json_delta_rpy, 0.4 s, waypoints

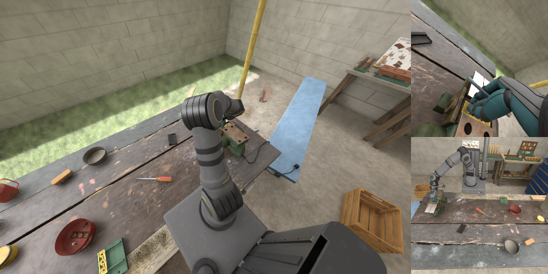R 382 -319 964, -8 1 -100, 94 -35 -8, 4, tips 13 29 104, 20 44 106, 6 47 106. Base. Head -38 52. Camera -1 111 1560, 49 -39 -78, -62 -78 0

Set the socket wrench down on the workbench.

{"arm": {"position": {"x": 20.2, "y": 15.0, "z": 21.1}, "rotation": {"roll": -0.2, "pitch": -0.7, "yaw": -4.1}, "grip": 0.00, "thumb": {"thumb_x": 1.1, "thumb_y": 6.7, "thumb_z": -2.1}, "index": {"index_x": -1.6, "index_y": -4.1, "index_z": -1.7}, "middle": {"middle_x": -0.4, "middle_y": -5.8, "middle_z": -2.4}}, "base": {"forward": 0.2, "left": 0.0, "turn_left": 0.0}, "head": {"pan": 0.1, "tilt": 0.0}}
